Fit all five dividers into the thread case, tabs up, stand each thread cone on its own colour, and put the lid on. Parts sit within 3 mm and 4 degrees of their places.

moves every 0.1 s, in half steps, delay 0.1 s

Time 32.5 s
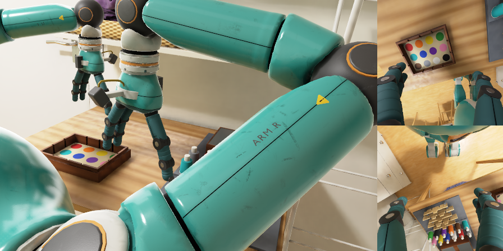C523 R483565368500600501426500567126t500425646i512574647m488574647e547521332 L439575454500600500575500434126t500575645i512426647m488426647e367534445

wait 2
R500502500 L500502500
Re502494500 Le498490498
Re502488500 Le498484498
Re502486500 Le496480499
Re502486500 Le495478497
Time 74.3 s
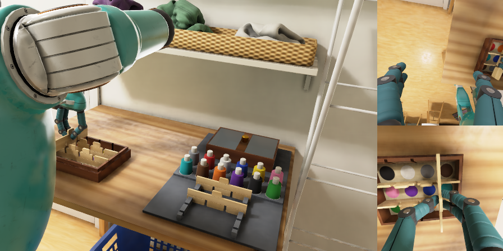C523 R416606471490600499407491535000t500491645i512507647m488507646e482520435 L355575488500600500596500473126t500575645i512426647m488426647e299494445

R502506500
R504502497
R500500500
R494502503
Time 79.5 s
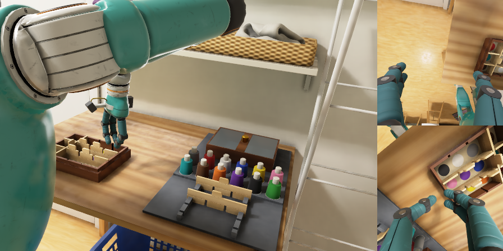C523 R457599449493599508441490580014t500484645i512515647m488515647e519506413 L355575489500600500596500473126t500575645i512426647m488426647e299494445

R580500457498538498500
R580500457500538500500e547488426
R580500457500540500500
R579498459498540498500
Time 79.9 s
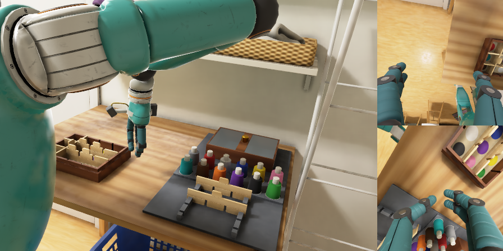C523 R475600440496600509466491594014t500484645i512515647m488515647e531505398 L355575488500600500596500473126t500575645i512426647m488426647e299494445

R580502457498538498500
R581500459500538498500
R579500459500538498500
R579500459498538500500
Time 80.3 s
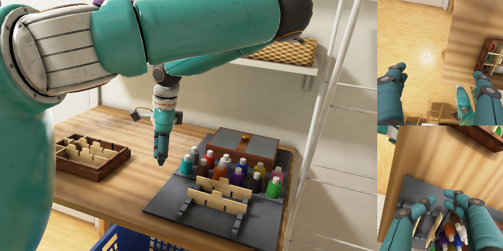C523 R492600431499600509495491599014t500484645i512515647m488515647e538504380 L355575489500600500596500473126t500575645i512426647m488426647e299494445

R579500459498538500500
R582502457498538498500
R586504456500534498500
R585508458500526500500
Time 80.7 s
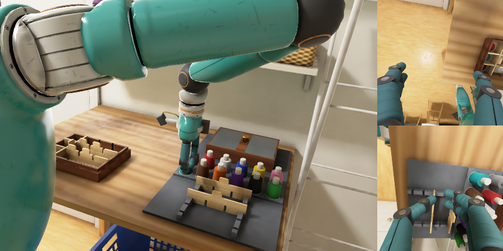C523 R509600422502600508523492597014t500484645i512515647m488515647e542503362 L355575488500600500596500473126t500575645i512426647m488426647e299494445

R575512462500514500500
R556518471
R536526482
R519524491
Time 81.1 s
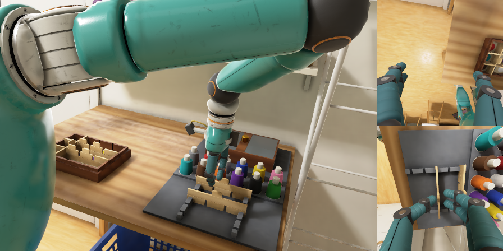C523 R525602414502600508535492593014t500484645i512515647m488515647e542503350 L355575488500600500596500473126t500575645i512426647m488426647e299494445

R508514497
hold
hold
R498498500
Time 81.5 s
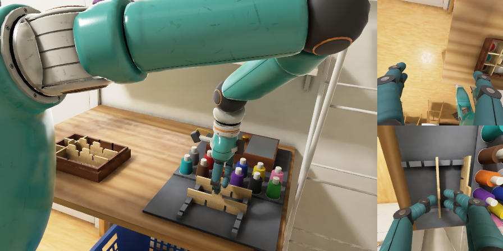C523 R528606412503600508535492593014t500484645i512515647m488515647e542503350 L355575488500600500596500473126t500575645i512426647m488426647e299494445

hold
hold
hold
R500512500500502500500
R498524500
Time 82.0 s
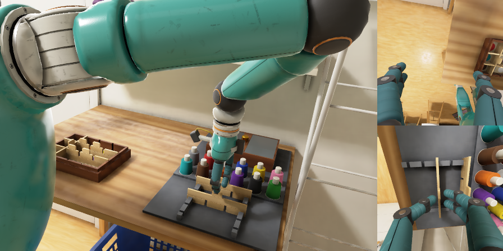C523 R528605412503600508535492593014t500484645i512515647m488515647e542503350 L355575488500600500596500473126t500575645i512426647m488426647e299494445

R498534498
R500538500e501506530
R500534500
R500522500
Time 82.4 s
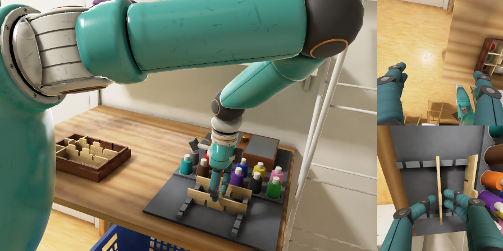C523 R527612412503600507536492593014t500484645i512515647m488515647e542505354 L355575488500600500596500473126t500575645i512426647m488426647e299494445

R500512498
hold
R500500500
hold
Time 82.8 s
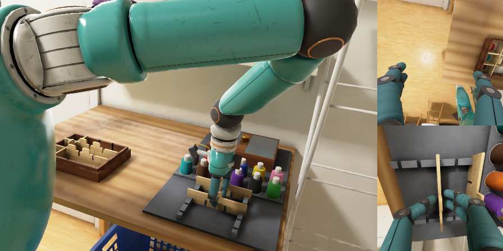C523 R527615413503600508536492593014t500484645i512515647m488515647e543506357 L355575488500600500596500473126t500575645i512426647m488426647e299494445

Rt500504500i500495499m500496500
Ri500494500m500495500
Rt500505500i500494500m500495500
Rt500505500i500495500m500495500
Rt500504500i500494500m500495500
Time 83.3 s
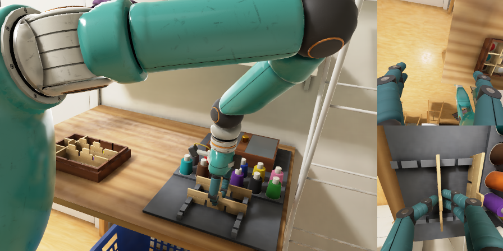C523 R527615413503600508536492593004t500489645i512510647m488510647e542506357 L355575488500600500596500473126t500575645i512426647m488426647e299494445

Rt500499500i500499500m500497500
Rt500509496i500492497m500493497
Rt500518490i500486492m500487493
R500498500t500525485i500481489m500482490
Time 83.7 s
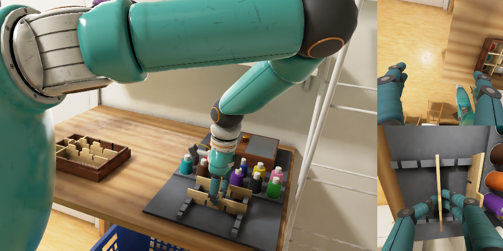C523 R528615413503600508536492593001t500490645i512508647m488508647e542506357 L355575488500600500596500473126t500575645i512426647m488426647e299494445

R500480500t500524486
R500460500t500523487m500482491
R496440503i500481491
R489430508
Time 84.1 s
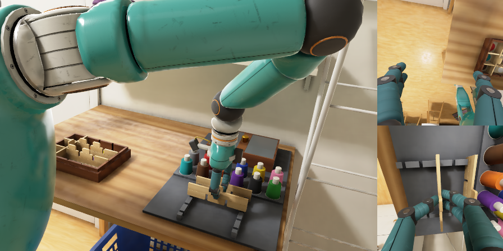C523 R527609413503600508536492593000t500491644i512507646m488507646e542504354 L355575488500600500596500473126t500575645i512426647m488426647e299494445

R463436522500496500500
R437450534498490500500
R423472540498480500500
R422490543500468500500
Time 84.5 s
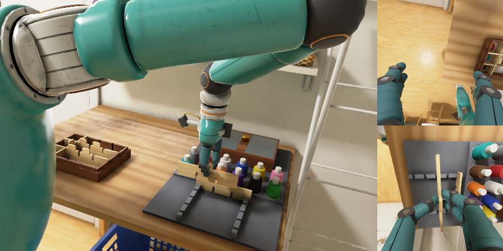C523 R518597418502600507531492595000t500491644i512507646m488507646e541502352 L355575488500600500596500473126t500575645i512426647m488426647e299494445

R427500540500462502500
R433502537500462502500e493498572
R433502535500462502500e487496575
R433500537500462502500
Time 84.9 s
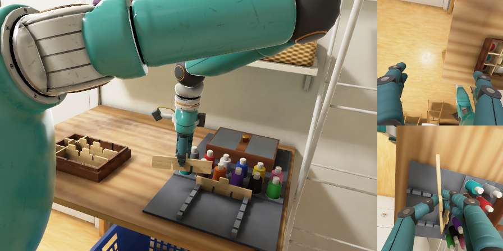C523 R502597426500600508504492600000t500491644i512507646m488507646e541502367 L355575488500600500596500473126t500575645i512426647m488426647e299494445

R433500537500462502500
R433498537500462502500
R435500536500464502500
R435502536500462502500
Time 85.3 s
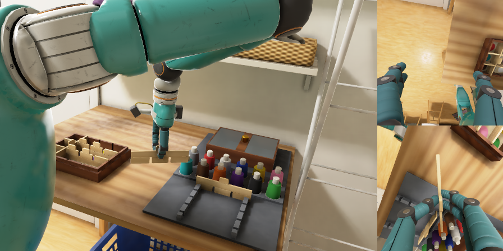C523 R488597434497600507476492597000t500491644i512507646m488507646e537502383 L355575488500600500596500473126t500575645i512426647m488426647e299494445

R433500537500462500500
R433500537500462500500e462500569
R433500537502462502500e460500565
R433500537500462502500
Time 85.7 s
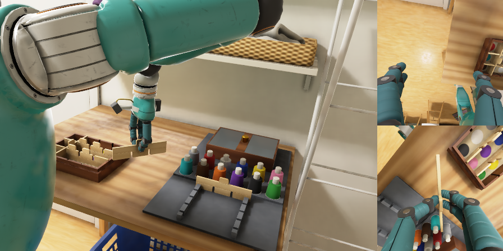C523 R473597442495600506450492586000t500491644i512507646m488507646e530503398 L355575489500600500596500473126t500575645i512426647m488426647e299494445

R435502535500464502500
R435496536500464502500
R433500537500462500500
R433502537500462500500
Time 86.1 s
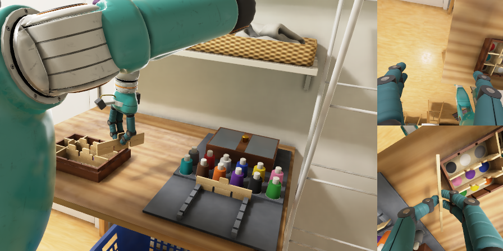C523 R459597450492600504428492569000t500491644i512507646m488507646e521505411 L355575488500600500596500473126t500575645i512426647m488426647e299494445

R433500537500462500500e443508549
R433500537500464502500e440508546
R427500540500466502500
R425506540500470500500
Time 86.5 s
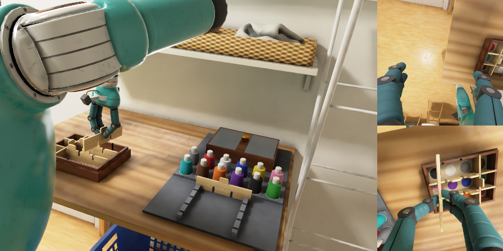C523 R444597458491600501412492547000t500491644i512507646m488507646e509507422 L355575489500600500596500473126t500575645i512426647m488426647e299493445

R431510539502482500500
R442518533502492500500
R463524520
R481526509
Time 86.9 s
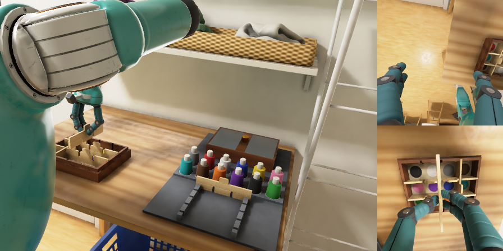C523 R430600465492600500407492535000t500491644i512507646m488507646e495512430 L355575489500600500596500473126t500575645i512426647m488426647e299494445

R493518505
hold
hold
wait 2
R500510498498500502500e500500500
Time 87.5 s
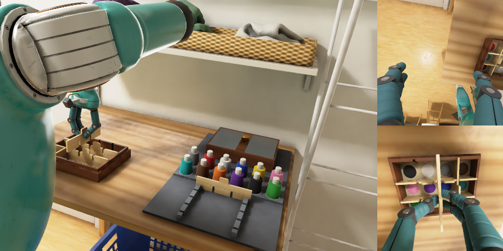C523 R428603466492600500407492536000t500491644i512507646m488507646e492515432 L355575488500600500596500473126t500575645i512426647m488426647e299493445

R500520498
R500518498500500502500
R500514500
R502510500
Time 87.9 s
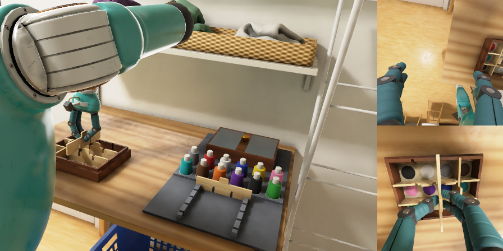C523 R428606466490600500407491536000t500491644i512507646m488507646e492516432 L355575488500600500596500473126t500575645i512426647m488426647e299494445

R502510500
R502506500
R504502499
R498500500
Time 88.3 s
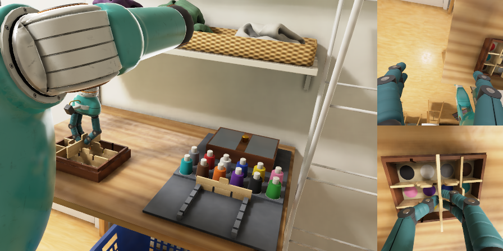C523 R428608466490600500407491536000t500491644i512507646m488507646e492518432 L355575488500600500596500473126t500575645i512426647m488426647e299494445

R492500503
R496504503498500500500
R502506500
R504506499
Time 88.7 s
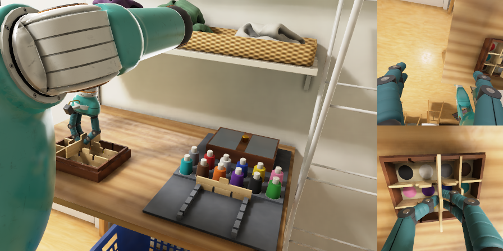C523 R428608466490600499407491536000t500491644i512507647m488507646e492519432 L355575488500600500596500473126t500575645i512426647m488426647e299494445

hold
R504502497
hold
R498502500
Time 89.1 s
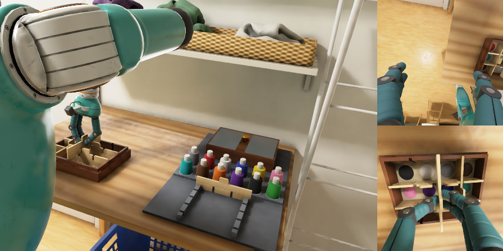C523 R429609466490599500407491536000t500491644i512507647m488507646e493519432 L355575488500600500596500473126t500575645i512426647m488426647e299494445

R492502503
R496504501502500500500
R502506498504500499500
hold
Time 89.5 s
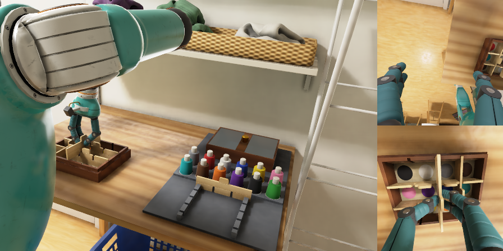C523 R428609466490600500407491536000t500491644i512507647m488507646e492519432 L355575488500600500596500473126t500575645i512426647m488426647e299494445

Rt500522488i500480489m500481490
hold
hold
R500508500502500502500
R502514498505500503500
